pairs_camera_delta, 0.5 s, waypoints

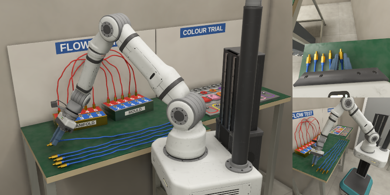R -398 190 1450, -51 86 -1, -51 -30 81, 14. Base. Camera 1532, -2 -94 -35

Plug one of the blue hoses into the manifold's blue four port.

position x=-52 y=-69 z=+48 rotation rx=+20.2 ry=+3.1 rz=-25.1 grip=-14 | base forward=+0 left=+0 turn_left=+0.0
